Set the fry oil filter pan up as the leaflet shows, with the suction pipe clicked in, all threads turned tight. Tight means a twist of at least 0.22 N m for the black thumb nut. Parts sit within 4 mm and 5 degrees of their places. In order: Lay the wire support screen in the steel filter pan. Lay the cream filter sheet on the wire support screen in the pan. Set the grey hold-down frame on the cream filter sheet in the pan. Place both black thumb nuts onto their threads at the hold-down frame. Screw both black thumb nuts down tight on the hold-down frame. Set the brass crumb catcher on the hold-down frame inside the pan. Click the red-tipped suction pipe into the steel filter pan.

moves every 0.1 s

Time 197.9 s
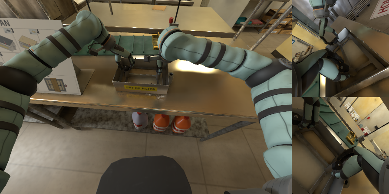C556 R521583349501600500491500600034t513516604i520562605m505562605e593550303 L478583353499600500402499481034t514484605i521437606m506438605e411550294

R501498499500449501500i500501501 L500498498500449499500t498501500i499499500
R501499500499449501500 L500498498501450499500
R501499500500449501500t500501500 L500499498500450499500
R500499500500449501500 L500499499500450499500
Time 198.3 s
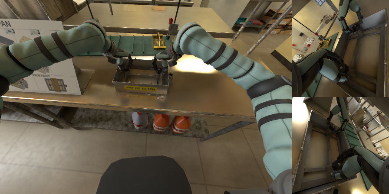C556 R521583349502600500431502572037t513514605i520563606m505564605e599559299 L478583353499600500436500423036t513485605i520436606m506436605e404542291

R500499500499449501500 L501498499500450500500
R500498499499450501500e475508511 L501498499500449500500
R500498499500450501500 L500498499500449500500
R499498499500453500500t500503500i500496500m500497500 L500498499500452500500t500496500i500504500m500503500
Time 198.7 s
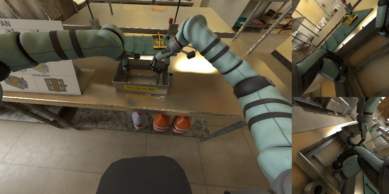C556 R521583349500600500400500493036t513515604i520563606m505564605e590562303 L478583353501600500517500402036t513485605i520436606m506436605e415532295

R499498499500468500500t500505500i500494500m500495500 L500498499501468501500t500494500i500506500m500505500
R499498498501485500500i500494500m500495500 L500498498500485501500t500494500i500506500m500505500
R499498498501493499500t500504500i500499500m500495500 L500498498500493501500t500494500i500506500m500505500
R500498498500496499500t499504500m500495500 L499497498500496501500t500500499i500506500m500505500
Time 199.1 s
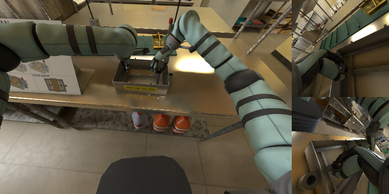C556 R520583349500600500408500461026t513520604i520559606m505558605e583559306 L478583353501600501548501412025t513480605i520443606m506442605e423528297

R500499499500501500500t499504500m500495500 L499498499500500500500i500506500m500506500
R500499499500508500500t500502499i500496499m500498499 L500499499500508500500t500495499i500503499m499502499
R500499498500526499500t500507498i499493499m500496498 L500499498499526500500t501488498i499504498m499503498
R500499499500543499500t501513497i499491498m500493497 L500499498499543500500t501482496i499506498m499505497
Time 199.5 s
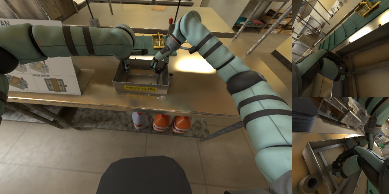C556 R520583349501600500403501478024t513521604i520557605m505557605e587561304 L478583353500600500532500405023t513480604i520445606m505443605e419530296

R501498499500551500500t502514496 L499498498500550500500i499507498m500506498
R501498499501552501500t502514496i499492498m499492497 L499498499501552500500i499508498m500507498
R501499499501552501500e518496492 L499499499501552500500
R500498499501551501500 L499498500500551499500t500485496
